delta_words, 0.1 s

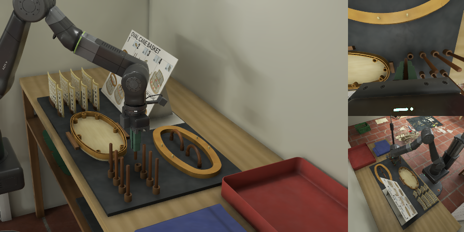R -94 730 1275, 0 100 0, 46 0 -89, 9. Base. Camera 824, 2 44 90, 100 -4 0

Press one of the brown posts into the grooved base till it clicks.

R left 31 up 10 away 47 tipaway 0 close 8 B500500500
